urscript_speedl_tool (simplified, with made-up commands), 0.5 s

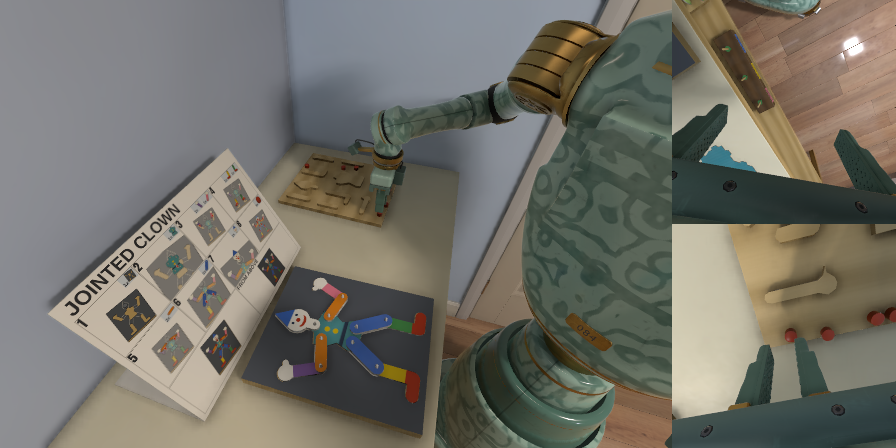R 119 545 646, 0 100 -1, 32 1 95, 23. L 216 425 4, 0 100 0, 53 0 -85, 110. Base. Camera 603, 1 69 72, 100 -1 0

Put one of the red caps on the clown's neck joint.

right: speedl(in_tool([-0.001, 0.010, 0.020, 0.00, 0.00, 0.00]), a=5)
right: rq_move(201)
left: speedl(in_tool([0.000, 0.000, 0.000, 0.00, 0.00, 0.00]), a=5)
left: rq_move(0)
set_base([0.000, 0.000, 0.000])
